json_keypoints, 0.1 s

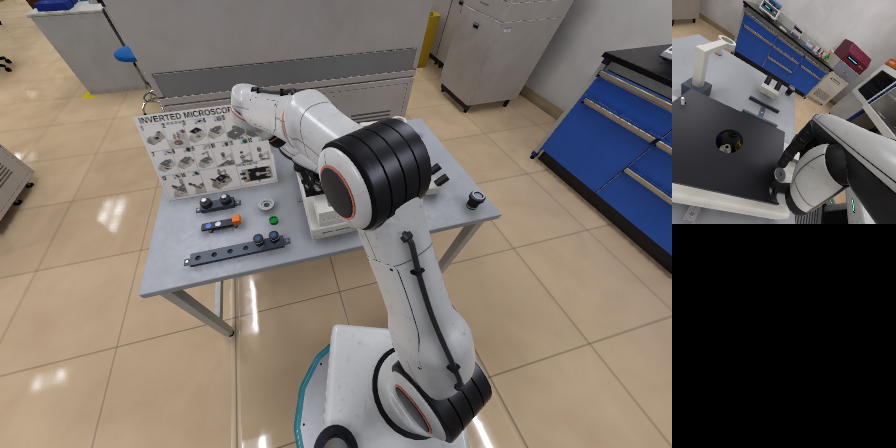R 566 267 890, 0 0 -100, 8 -100 0, 14, tips 22 40 176, 23 88 178, 9 64 98, -14 59 88, -31 58 80. Base. Camera 15 164 1434, 59 5 -80, 9 -100 0
{"arm": {"points": [566.0, 266.9, 1009.6, 565.1, 284.2, 889.6, 567.8, 249.9, 889.6], "thumb": [21.9, 40.3, 176.4], "index": [23.0, 88.4, 178.3], "middle": [9.5, 63.6, 98.3], "ring": [-13.6, 59.3, 87.9], "little": [-30.6, 58.0, 79.6]}, "base": [0.0, 0.0, 0.000]}

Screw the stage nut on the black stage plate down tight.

{"arm": {"points": [565.8, 266.7, 1009.7, 565.1, 282.1, 889.7, 567.4, 251.5, 889.7], "thumb": [7.9, 44.3, 176.4], "index": [37.0, 85.4, 178.3], "middle": [9.5, 63.5, 97.5], "ring": [-13.7, 59.3, 87.9], "little": [-30.2, 58.1, 79.7]}}
